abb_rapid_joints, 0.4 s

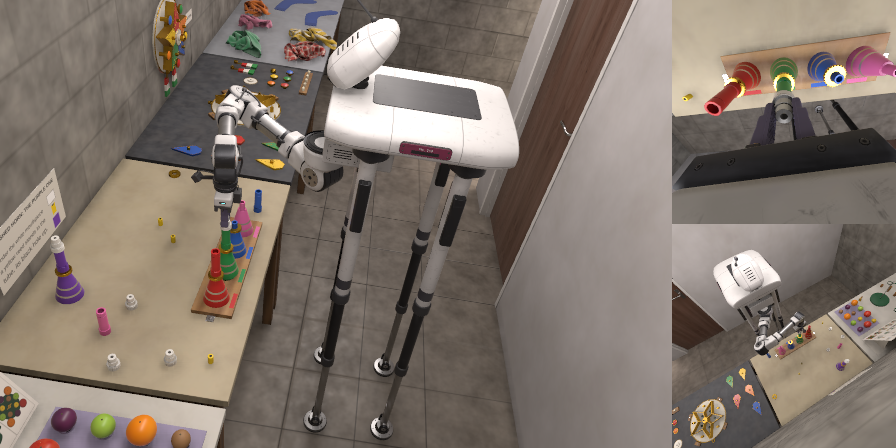R joints 35 103 -72 135 -68 93 -83, 496 184 239, 0 0 -100, 10 -99 0, 23. Torso joints 660. Base. Camera 179 1418 1301, 0 -77 -63, -99 -10 12
MoveAbsJ [35.2,103.3,-72.3,135.5,-68.0,92.7,-83.0], vmax, fine, tool0;
g_MoveTo 23.3;
Set_torso [659.5];
Set_base [0.0,0.0,0.0];

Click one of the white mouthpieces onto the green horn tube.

MoveAbsJ [35.1,102.9,-73.5,135.8,-69.2,92.1,-82.9], vmax, fine, tool0;
g_MoveTo 45.3;
Set_base [0.0,0.2,0.0];
